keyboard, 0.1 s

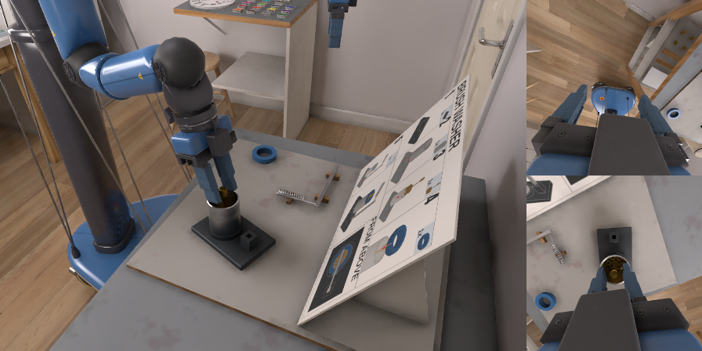R -75 452 527, 22 96 -16, -60 0 -80, 32. L 187 366 1049, 0 100 0, -11 0 -99, 94. Base. Camera 567, 0 62 78, 100 0 0

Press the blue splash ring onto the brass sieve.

-
